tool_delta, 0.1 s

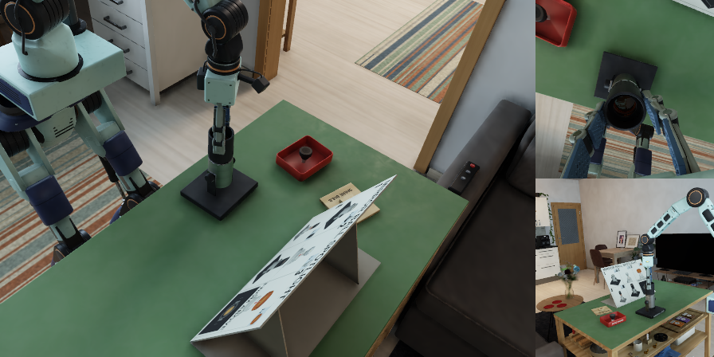R -40 722 815, 0 100 0, -9 0 -100, 57. Base. Camera 1670, 6 72 69, 100 -9 0

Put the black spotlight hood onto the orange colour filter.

R500500503500500502491 B500500500
